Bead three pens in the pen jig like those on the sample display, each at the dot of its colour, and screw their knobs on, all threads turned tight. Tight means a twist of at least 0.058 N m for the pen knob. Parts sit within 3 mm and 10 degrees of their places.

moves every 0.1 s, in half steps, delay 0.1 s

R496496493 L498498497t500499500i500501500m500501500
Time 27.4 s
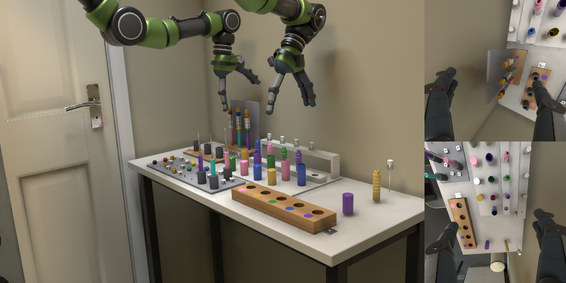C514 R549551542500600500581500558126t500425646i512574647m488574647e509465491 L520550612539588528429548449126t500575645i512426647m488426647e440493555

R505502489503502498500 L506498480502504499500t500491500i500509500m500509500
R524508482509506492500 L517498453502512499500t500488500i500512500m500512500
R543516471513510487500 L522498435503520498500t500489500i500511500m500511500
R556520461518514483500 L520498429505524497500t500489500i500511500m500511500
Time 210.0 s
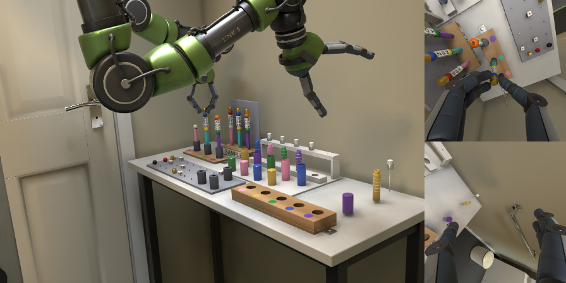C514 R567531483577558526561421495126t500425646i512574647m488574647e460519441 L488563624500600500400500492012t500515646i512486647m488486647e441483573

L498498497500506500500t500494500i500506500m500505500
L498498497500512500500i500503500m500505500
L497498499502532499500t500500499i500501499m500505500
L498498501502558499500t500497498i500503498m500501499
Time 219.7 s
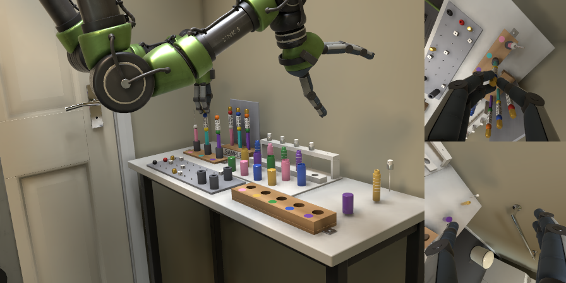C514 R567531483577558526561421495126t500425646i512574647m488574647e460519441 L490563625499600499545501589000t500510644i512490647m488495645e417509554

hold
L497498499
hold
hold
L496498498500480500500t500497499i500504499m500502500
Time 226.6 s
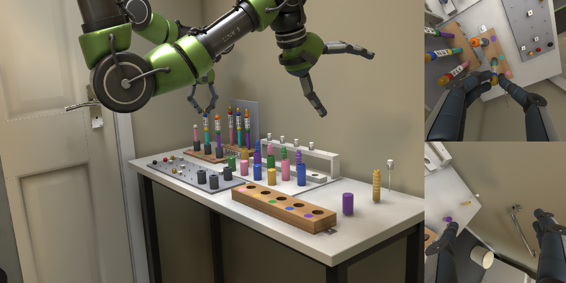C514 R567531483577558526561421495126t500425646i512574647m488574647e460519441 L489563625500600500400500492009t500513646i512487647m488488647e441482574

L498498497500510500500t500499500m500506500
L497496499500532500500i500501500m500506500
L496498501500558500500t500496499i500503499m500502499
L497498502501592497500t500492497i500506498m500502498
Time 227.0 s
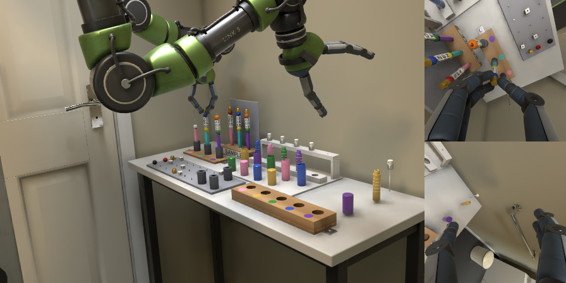C514 R567531483577558526561421495126t500425646i512574647m488574647e460519441 L489563624500600500400500502005t500513646i512489647m488493648e441483573

L498498501501618497500
L498498501502634499500t500493497i500507497m500503498
L498498501503640501500t500493497m500505498
L498498501503640501500t500492497i500508497
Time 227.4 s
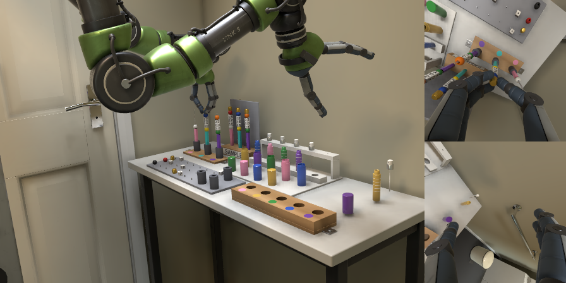C514 R567531483577558526561421495126t500425646i512574647m488574647e460519441 L489563625501600499428501569002t500510645i512490647m488492646e432498562

L498498501503640501500i500508497m500505498
L498498501503642501500t500492496
L498498501503642501500
L499498498502642499500m500503499
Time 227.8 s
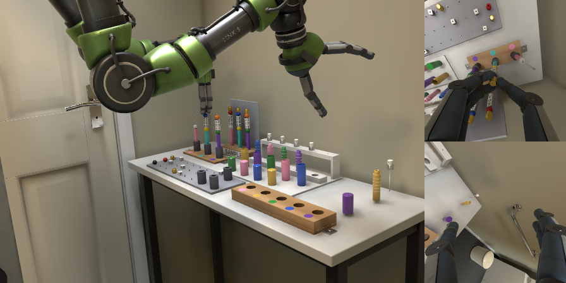C514 R567531483577558526561421495126t500425646i512574647m488574647e460519441 L489563625500600499489501599000t500509645i512490647m488494646e423505557

L500496500503634498500
L500496500503596498500
L499496503503554498500
hold
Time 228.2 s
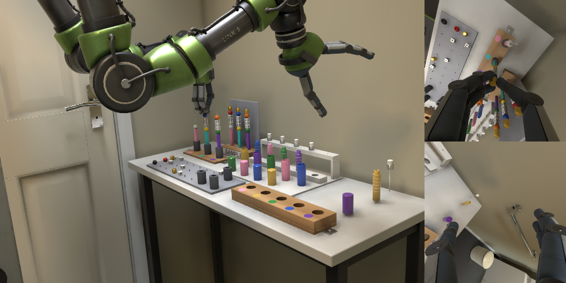C514 R567531483577558526561421495126t500425646i512574647m488574647e460519441 L490563625500600500554500584000t500509645i512490647m488494646e415510554

hold
hold
Lt500493497i500509496m500502499
L496498498500490500500t500496498i500505498m500501499
L496498498500470500500t500499500i500500501m500501500
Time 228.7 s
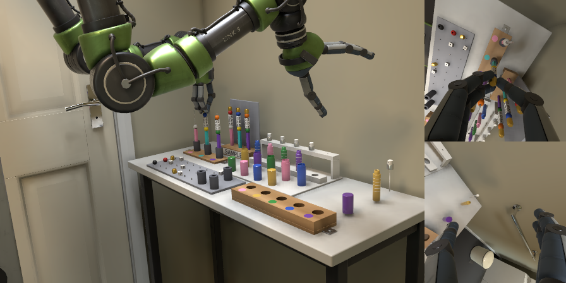C514 R567531483577558526561421495126t500425646i512574647m488574647e460519441 L490563625500600500558500582000t500509645i512490647m488494646e414510554

L496500498499438498500t500501500i500498500m500498500
L494500499500402500500t500503500i500497500m500497500
L494498499500374500500t500504500i500496499m500496500
L497496499500358500500m500496500
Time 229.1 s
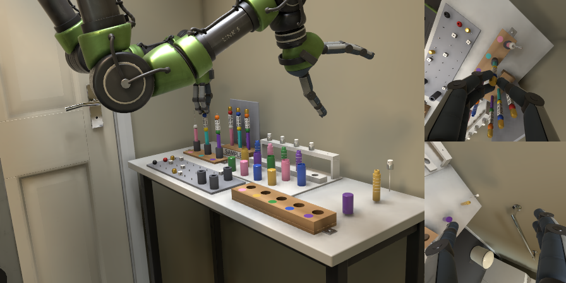C514 R567531483577558526561421495126t500425646i512574647m488574647e460519441 L489564625500600499525501597005t500512645i512487647m488492646e418508554

L497496499500352500500t500502500i500497500
L497498499501350502500i500499500m500496500
L496498501501350502500t500501500
L494496499501352502500i500501500m500497501
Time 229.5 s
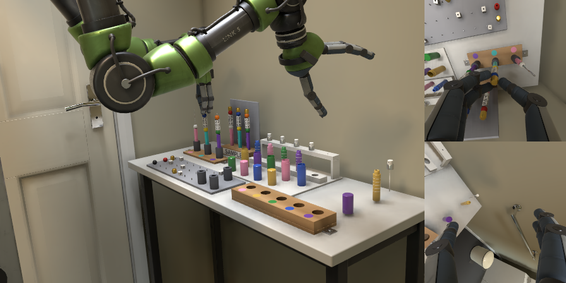C514 R567531483577558526561421495126t500425646i512574647m488574647e460519441 L489564625501600499455502589011t500514645i512484647m488489646e426503558

L496496498501352502500
L495496496499352503500
L495496496499376503500
L493494497499420503500
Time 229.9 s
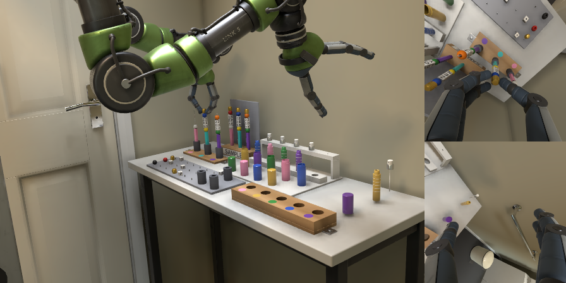C514 R567531483577558526561421495126t500425646i512574647m488574647e460519441 L489564625501600500404501527012t500515645i512485647m488486647e438490568

hold
hold
hold
hold
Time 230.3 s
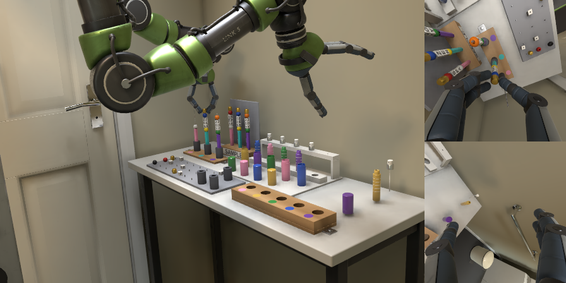C514 R567531483577558526561421495126t500425646i512574647m488574647e460519441 L488563625500600500400500492012t500515645i512485647m488486647e441483574

L497498495499502498500t500497500i500505500m500505500
L497498492499504498500t500496500
L495498492500506500500i500506500m500506500
L497498495500510500500t500501500i500501499m500506499
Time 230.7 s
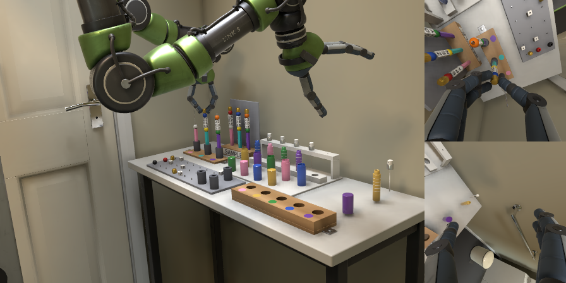C514 R567531483577558526561421495126t500425646i512574647m488574647e460519441 L488563624500600500400500493007t500513645i512488647m488489647e441484573

L497498499500532500500m500506500
L499500503500558500500t500497499i500504498m500501499
L499500503502592499500t500492497i500506498m500502498
L501498504502618499500t500489496i500508497m500504497
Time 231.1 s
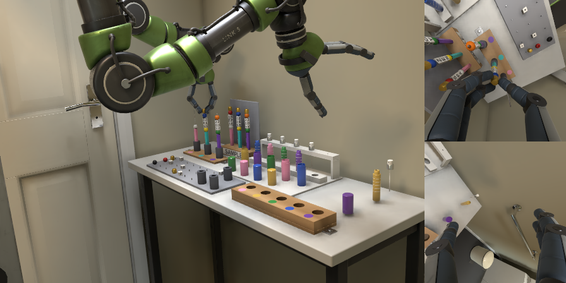C514 R567531483577558526561421495126t500425646i512574647m488574647e460519441 L489563624500600499401500513005t500513645i512489647m488494646e439488570

L499498503502634499500t500492497i500508498m500503498
L499496503503640501500m500503499
L498496501503640501500i500508497
L498498501503640501500
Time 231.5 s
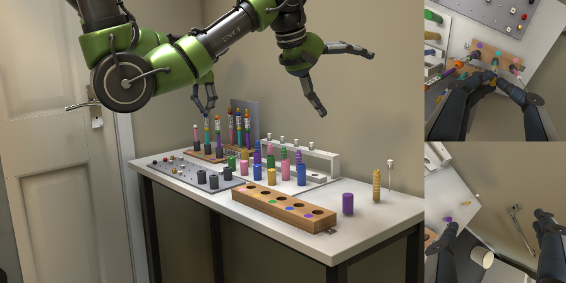C514 R567531483577558526561421495126t500425646i512574647m488574647e460519441 L489563625501600499435501576001t500510644i512490647m488495645e429500560

L499498498502642499500t500494498
L500498500502642499500
L499498498502642499500
L500498500503634498500
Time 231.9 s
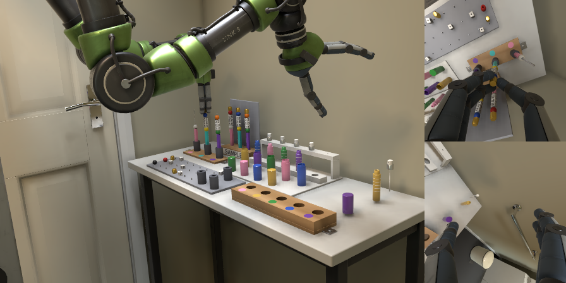C514 R567531483577558526561421495126t500425646i512574647m488574647e460519441 L489563625500600498509502600000t500510645i512490646m488495645e418508555

L500498500503596498500
L499498503503554498500
Lt500495498i500506498m500502499
Lt500496498i500505498m500501499
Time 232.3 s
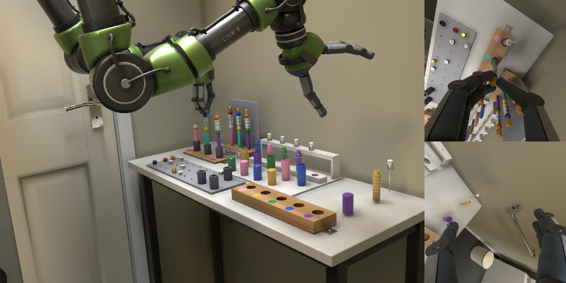C514 R567531483577558526561421495126t500425646i512574647m488574647e460519441 L490563625500600500557500582000t500510645i512490646m488495645e414510554

hold
hold
L496498498500480500500t500498499i500503499m500501500
L494498499500456500500t500500501i500501500m500501500
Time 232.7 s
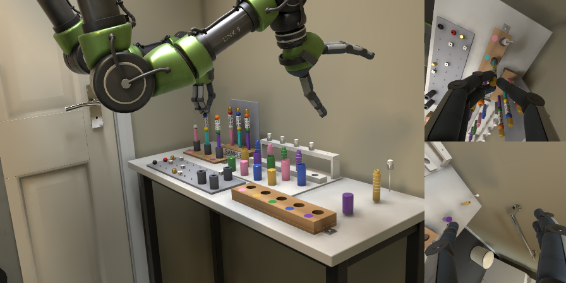C514 R567531483577558526561421495126t500425646i512574647m488574647e460519441 L490563625500600500557500582001t500510644i512490647m488495645e414510554

L494498499498418501500t500501500i500499500m500499500
L494498499498386501500t500503500i500497500m500497500
L497498499500364500500i500497500m500496500
L497498499503354501500i500497500
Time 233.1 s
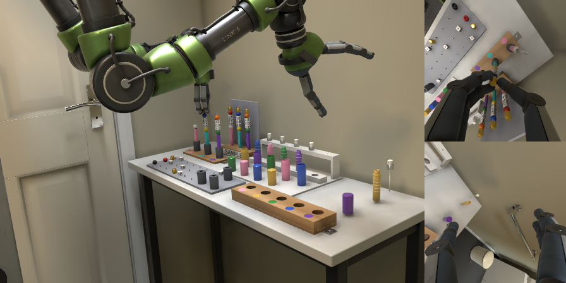C514 R567531483577558526561421495126t500425646i512574647m488574647e460519441 L489564625500600498516502599005t500513645i512488647m488493645e417509554

L497496499503352501500t500501500
L496496501501350502500m500496500
L494496499501350502500t500501501m500496501
L495496496501350502500m500496501
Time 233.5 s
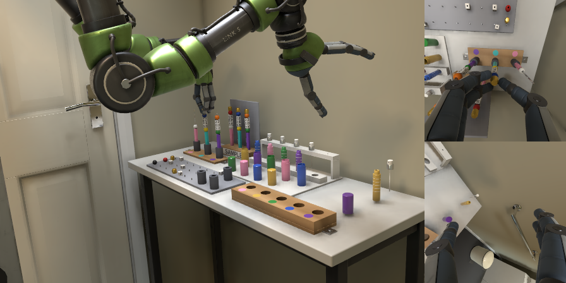C514 R567531483577558526561421495126t500425646i512574647m488574647e460519441 L489564625501600499438501578009t500514645i512486647m488489645e428501559

L495496496501352502500m500497501
L494496494499360503500t500501500
L493494497499398503500
L493494497498442501500
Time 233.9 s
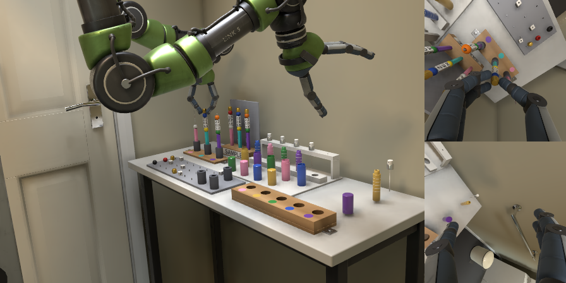C514 R567531483577558526561421495126t500425646i512574647m488574647e460519441 L489564624500600500400500501012t500515646i512485647m488486646e440485572

hold
hold
L496496498500500500500
hold
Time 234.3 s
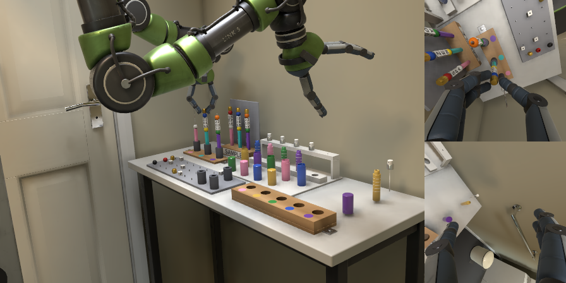C514 R567531483577558526561421495126t500425646i512574647m488574647e460519441 L488563624500600500400500491013t500516646i512485647m488486646e441483573

L498498497t500495500i500506500m500504500
L499498496500504500500
Lt500495500i500506500m500505500
L497498495500506500500t500500499i500501499m500505500
L498498497500520500500m500505500
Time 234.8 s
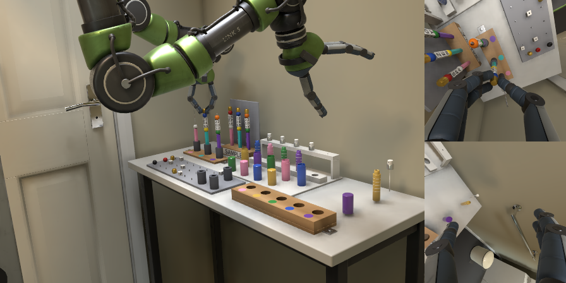C514 R567531483577558526561421495126t500425646i512574647m488574647e460519441 L488563624500600500400500493006t500512646i512489648m488489646e441483573

L497498499500544500500m500505500
L499498503502576499500t500497499i500503499m500500499
L499498503502606499500t500493498i500506498m500501498
L499498503502626499500t500490497i500508498m500503498
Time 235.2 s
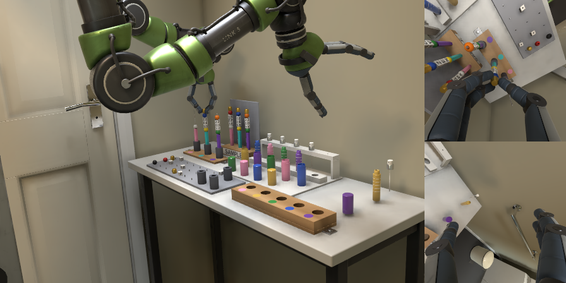C514 R567531483577558526561421495126t500425646i512574647m488574647e460519441 L489563625500600500402500520005t500513645i512489647m488493646e438490568

L498498501500638500500m500505498
L498498501501640502500i500507497
L498498501503642501500
L500498500503642501500
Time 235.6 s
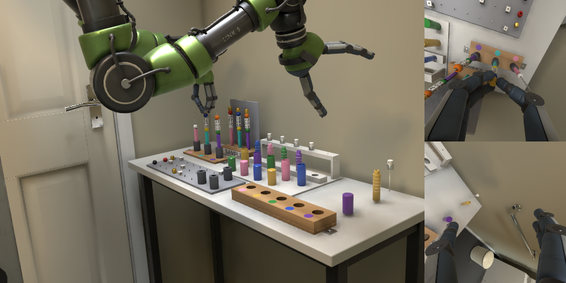C514 R567531483577558526561421495126t500425646i512574647m488574647e460519441 L489563625501600499435501576001t500510645i512490647m488493646e430499561

L500498500502642499500
L500498500502640499500
L500498500502640499500
L500498500503616498500
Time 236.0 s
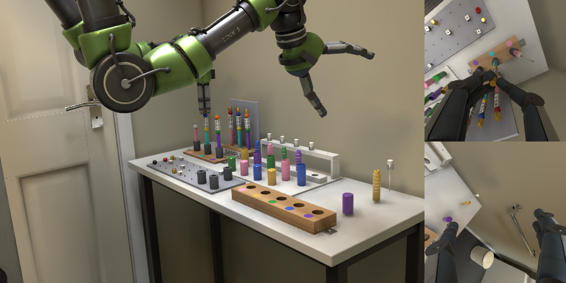C514 R567531483577558526561421495126t500425646i512574647m488574647e460519441 L490563625499600499518501598001t500510645i512490646m488494646e417509554

L499496503503576498500
hold
L498498501
hold
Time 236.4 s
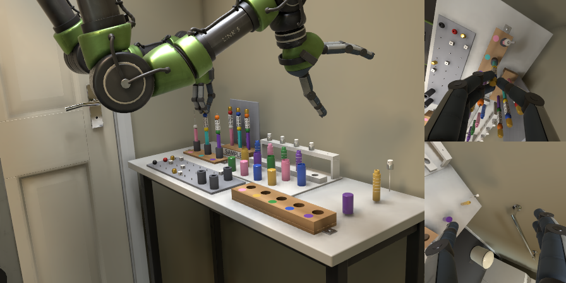C514 R567531483577558526561421495126t500425646i512574647m488574647e460519441 L490563625500600500558500582001t500510645i512490646m488494646e414510554

hold
L496498498500480500500
L494498499500456500500t500496498i500504498m500501499
L494498499497418499500t500502500i500499500m500496500
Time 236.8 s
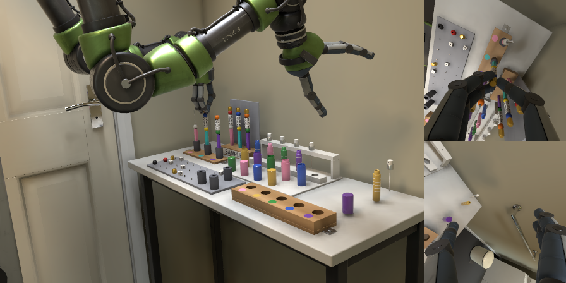C514 R567531483577558526561421495126t500425646i512574647m488574647e460519441 L490563625500600500554500584001t500510645i512491646m488494646e415510554

L494498499498386501500t500505501i500496500m500492501
L497498499500364500500t500505501i500495500
L497498499503354501500t500504501m500493501
L497498499503352501500m500497500
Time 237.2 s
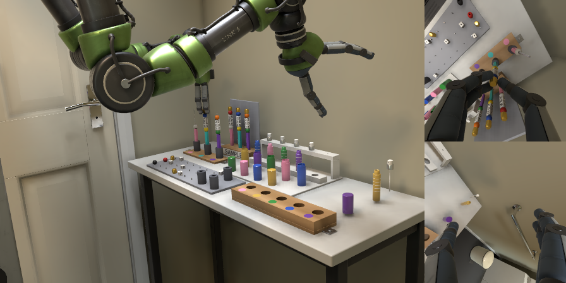C514 R567531483577558526561421495126t500425646i512574647m488574647e460519441 L489564625500600498506502600009t500514645i512487646m488488646e420507555

L494496499501350502500i500499500m500499500
L494496499501350502500
L496496498501350502500
L495496496499352503500
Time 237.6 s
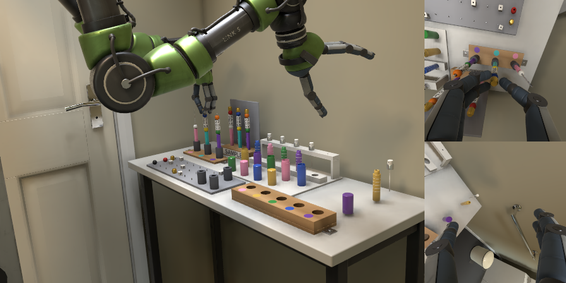C514 R567531483577558526561421495126t500425646i512574647m488574647e460519441 L489564625501600499430501571014t500516646i512485646m488485647e431499562

L495496496499360503500
L493494497499398503500
hold
L493496497500478500500
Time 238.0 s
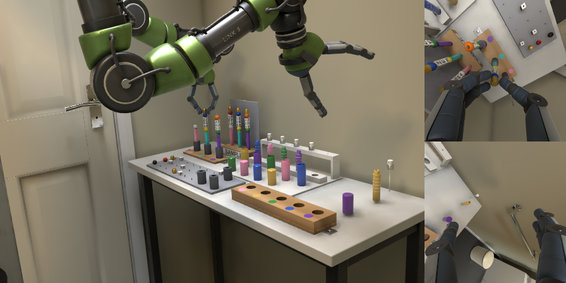C514 R567531483577558526561421495126t500425646i512574647m488574647e460519441 L489564625500600500400500501014t500516646i512485646m488485647e441485572

hold
hold
hold
L498498497500502500500t500494500i500504500m500505500
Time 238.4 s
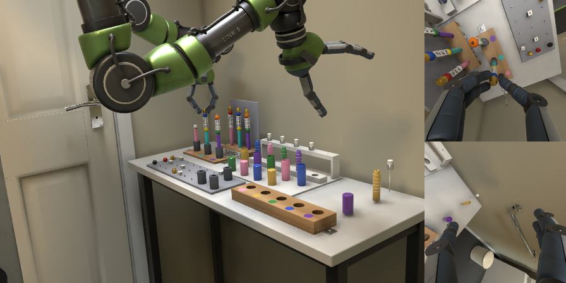C514 R567531483577558526561421495126t500425646i512574647m488574647e460519441 L488563624500600500400500491014t500516646i512485646m488485647e441483573

L498498494500504500500
L497498495500506500500t500494500i500504500m500505500
L498498497500512500500t500494500i500505500m500505500
L497496499500532500500t500499499i500501500m500501500
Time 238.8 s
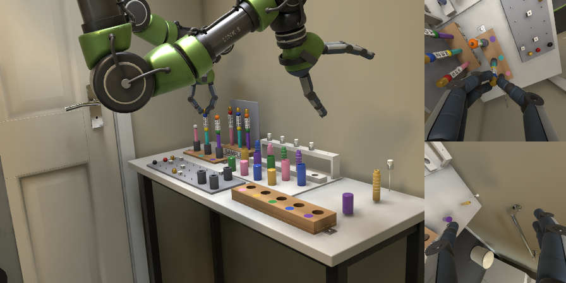C514 R567531483577558526561421495126t500425646i512574647m488574647e460519441 L488563624500600500400500494005t500511646i512488647m488489647e441484573

L498498501500558500500t500496498i500503499m500503499
L499498503500592500500t500493496i500505497m500505497
L501498504502618499500t500490496i500507497m500506497
L499498503502634499500t500491496
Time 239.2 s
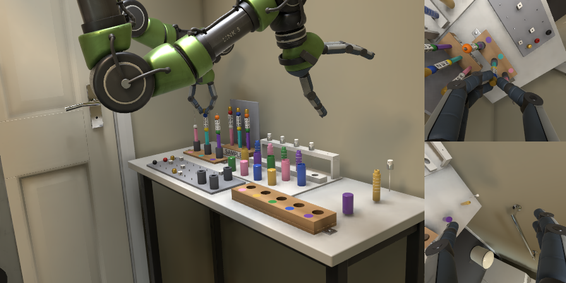C514 R567531483577558526561421495126t500425646i512574647m488574647e460519441 L489564625500600499404501528003t500509645i512489646m488491646e437491567

L498498501502640499500
L498498501501640502500m500505498
L500498500503640501500
L500498500502642499500
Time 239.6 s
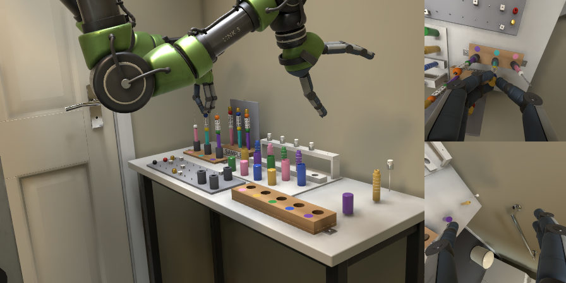C514 R567531483577558526561421495126t500425646i512574647m488574647e460519441 L489564625500600499451501587001t500508645i512489646m488491646e426503558

L500498500502642499500
L500498500502642499500
L500496500503634498500
L500496500503596498500
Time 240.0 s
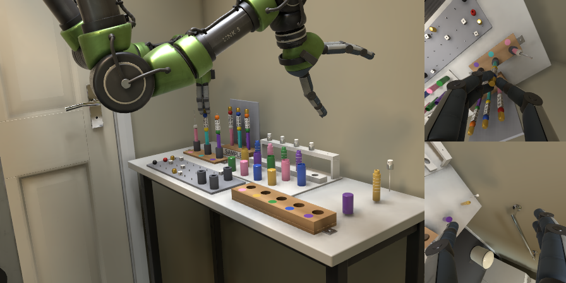C514 R567531483577558526561421495126t500425646i512574647m488574647e460519441 L490564625499600498528502596001t500508645i512489646m488491646e417509554

L498496501503554498500
hold
Lt500493497i500508497
hold
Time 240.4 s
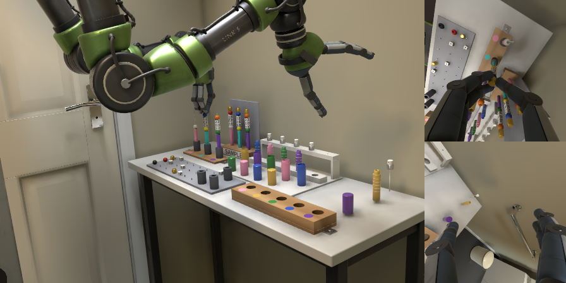C514 R567531483577558526561421495126t500425646i512574647m488574647e460519441 L490563625500600500558500582001t500508645i512489646m488492646e414510554

hold
L496498498500480500500t500496499i500504499m500502500
L496500498500456500500t500499500i500500501m500500501
L496500498498418501500t500501500i500498500m500498500
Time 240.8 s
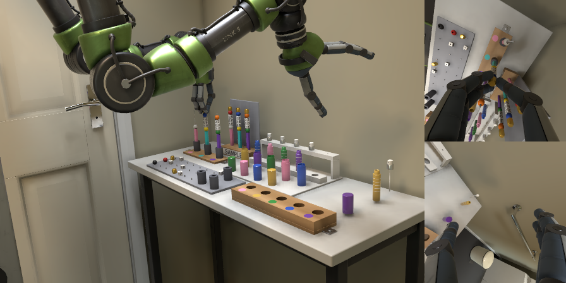C514 R567531483577558526561421495126t500425646i512574647m488574647e460519441 L490563625500600500554500584002t500509645i512489647m488492646e415510554

L494500499498386501500t500503499i500497499m500497499
L496498501500364500500t500504499i500496499m500496499
L496498501503354501500i500497500
L497496499503352501500t500502500i500498500
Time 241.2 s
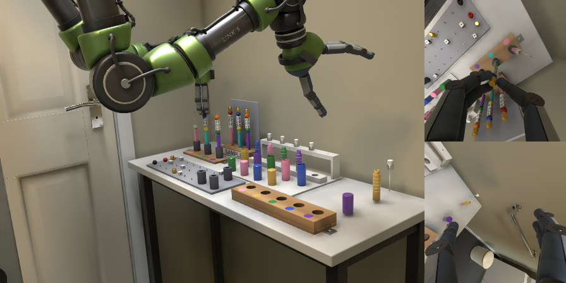C514 R567531483577558526561421495126t500425646i512574647m488574647e460519441 L489564625500600498495502600008t500512645i512485646m488488646e422506556

L496496498503350501500t500502500i500501500
L496496498501350502500t500502501m500499501
L495496496501350502500
L495496496499352503500
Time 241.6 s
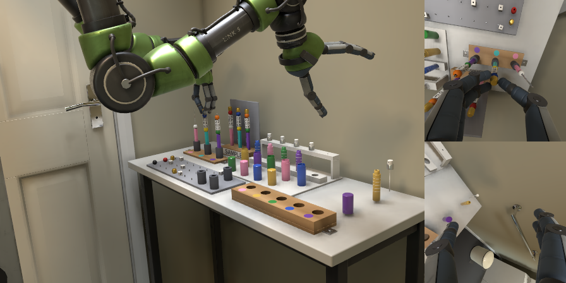C514 R567531483577558526561421495126t500425646i512574647m488574647e460519441 L489564625501600500423501563012t500514645i512485646m488486646e434495564

L492496496499360503500t500501500
L492494498499398503500
hold
L495496496500478500500
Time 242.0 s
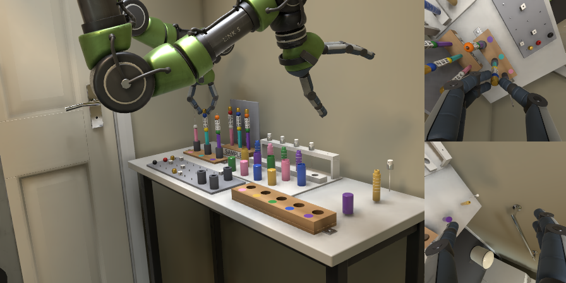C514 R567531483577558526561421495126t500425646i512574647m488574647e460519441 L488564624500600500400500497013t500515645i512486646m488486647e441484573

hold
L498496497
hold
L499498498500502500500t500495500i500504500m500505500
